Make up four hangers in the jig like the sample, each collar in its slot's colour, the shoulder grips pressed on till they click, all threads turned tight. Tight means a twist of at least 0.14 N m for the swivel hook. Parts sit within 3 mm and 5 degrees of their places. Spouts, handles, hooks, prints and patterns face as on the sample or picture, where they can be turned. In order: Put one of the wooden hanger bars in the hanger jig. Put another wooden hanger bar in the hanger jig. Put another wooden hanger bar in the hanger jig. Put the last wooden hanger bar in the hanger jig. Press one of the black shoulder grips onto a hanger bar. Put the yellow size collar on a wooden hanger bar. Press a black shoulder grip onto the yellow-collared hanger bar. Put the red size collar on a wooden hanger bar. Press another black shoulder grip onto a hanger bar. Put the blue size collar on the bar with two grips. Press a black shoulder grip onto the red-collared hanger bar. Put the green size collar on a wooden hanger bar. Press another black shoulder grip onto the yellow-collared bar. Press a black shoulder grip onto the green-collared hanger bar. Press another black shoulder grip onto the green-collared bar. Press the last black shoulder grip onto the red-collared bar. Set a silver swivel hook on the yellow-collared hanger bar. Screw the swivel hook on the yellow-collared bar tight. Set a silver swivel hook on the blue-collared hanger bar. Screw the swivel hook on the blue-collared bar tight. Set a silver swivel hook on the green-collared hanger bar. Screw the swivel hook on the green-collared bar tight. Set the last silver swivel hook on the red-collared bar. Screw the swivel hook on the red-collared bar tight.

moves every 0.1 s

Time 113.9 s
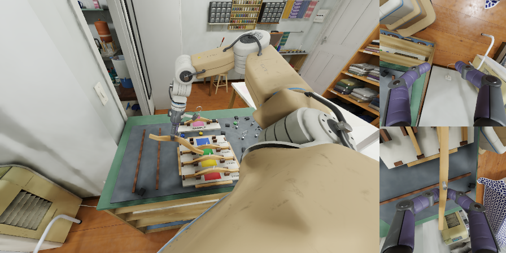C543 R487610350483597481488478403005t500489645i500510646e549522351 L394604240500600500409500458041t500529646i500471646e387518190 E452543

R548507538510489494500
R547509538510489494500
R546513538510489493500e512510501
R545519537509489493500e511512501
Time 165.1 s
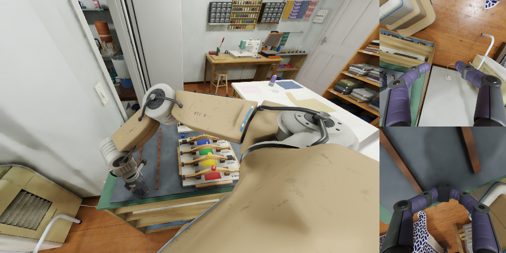C543 R448650304500600500594500465014t500486645i500516646e488545319 L394604239500600500409500458041t500529646i500471646e387518190 E452543

R523458517500506500500
R535458526500510500500
R543467531500512499500e536472536
R548473535500514499500e542475535
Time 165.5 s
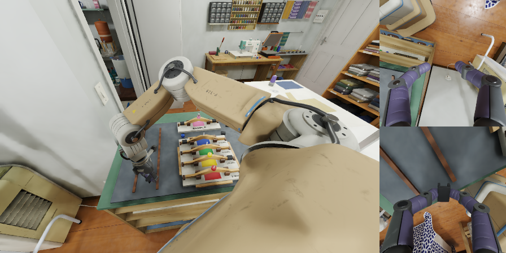C543 R460635313499600500589501454014t500486645i500516646e500533333 L395604239500600500409500458041t500529646i500471646e387518190 E452543

R548479536500514499500
R550483536499515499500
R551485537499515499500
R551488537500515499500
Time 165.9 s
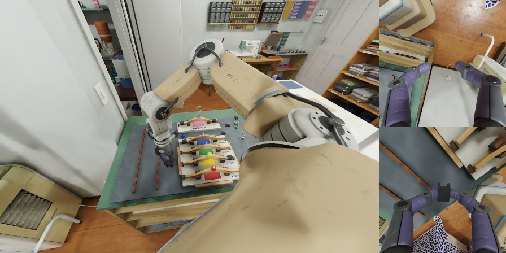C543 R480628328500600500577500437014t500486645i500516646e521526346 L394604239500600500409500458041t500529646i500471646e387518189 E452543

R551489537500515499500e559499518
R551491537500515499500e561504514
R550493536500514499500e558504508
R551495537501514499500e554502502
